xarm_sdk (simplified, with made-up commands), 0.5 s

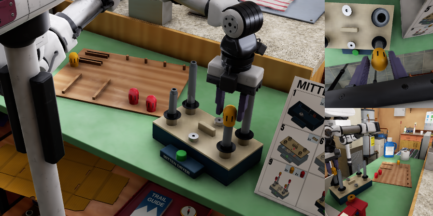R 466 -399 188, 0 0 -100, -7 -100 0, 40. Base. Camera -363 -627 768, 75 36 -56, 45 -90 2
arm.set_servo_cartesian([466.5, -399.2, 187.7, -179.8, -0.2, -4.0])
arm.set_gripper_position(309)
base.move(0.0, 0.0, 0.0)

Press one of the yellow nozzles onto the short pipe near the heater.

arm.set_servo_cartesian([466.2, -400.1, 222.0, -180.5, 0.0, -4.0])
base.move(-0.2, 0.0, 0.0)
